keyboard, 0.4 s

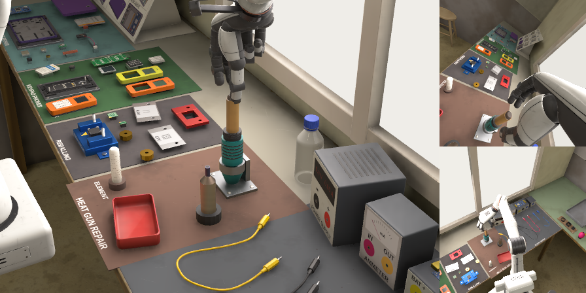R 16 599 1223, 0 100 -1, -24 1 97, 59, tips 21 26 177, 33 106 179, 9 107 178, -14 57 94, -30 56 84. Camera 844, 0 52 85, 100 1 0

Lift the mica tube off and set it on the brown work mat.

> d5 f4 w12
